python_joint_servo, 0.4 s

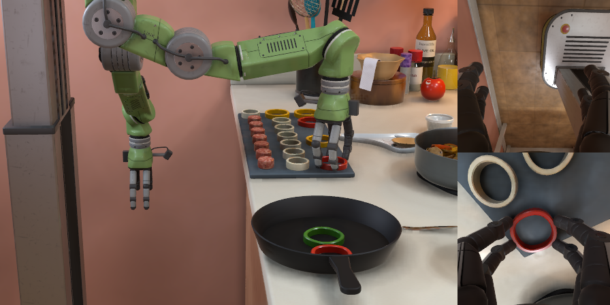R joints -1 -1 56 46 43 -124 -17, 543 -189 944, 1 0 -100, 49 87 0, 51, tips 18 -34 146, 18 33 147, -18 34 147, -18 -34 146. L joints 87 -51 37 69 17 -63 21, 86 284 679, 0 0 -100, 0 -100 0, 126, tips 18 74 147, 18 -74 147, -18 -74 147, -18 74 147. Torso joints 829. Base. Camera 259 -1703 1455, 4 95 -31, 100 -4 0
right.servo_j([-0.021, -0.026, 0.975, 0.795, 0.747, -2.156, -0.292])
right.gripper.move(0.051)
right.move_thumb(0.018, -0.034, 0.146)
right.move_index(0.018, 0.033, 0.147)
right.move_middle(-0.018, 0.034, 0.147)
right.move_ring(-0.018, -0.034, 0.146)
left.servo_j([1.511, -0.898, 0.639, 1.201, 0.298, -1.103, 0.358])
left.gripper.move(0.126)
left.move_thumb(0.018, 0.074, 0.147)
left.move_index(0.018, -0.074, 0.147)
left.move_middle(-0.018, -0.074, 0.147)
left.move_ring(-0.018, 0.074, 0.147)
torso.move(0.829)
base.move(0.000, 0.000, 0.000)

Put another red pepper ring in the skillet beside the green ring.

right.servo_j([0.029, -0.048, 1.084, 0.791, 0.833, -2.289, -0.301])
right.gripper.move(0.036)
right.move_thumb(0.018, -0.029, 0.146)
right.move_index(0.018, 0.026, 0.146)
right.move_middle(-0.018, 0.027, 0.146)
right.move_ring(-0.018, -0.027, 0.145)
